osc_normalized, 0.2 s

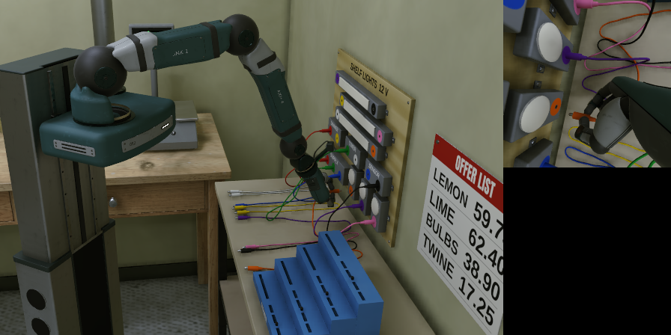R 478 510 91, 18 87 -45, 34 -49 -81, 0, tips 18 35 107, 18 57 108, 6 45 63. Base. Camera 879 -1002 854, -37 83 -41, 91 41 2

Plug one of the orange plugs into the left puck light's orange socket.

[0.035, 0.030, -0.008, 0.000, 0.000, 0.000, 1.00, -0.006, -0.023, 0.016, -0.002, 0.013, 0.019, 0.000, 0.000, 0.000, 0.000, 0.000, 0.000]
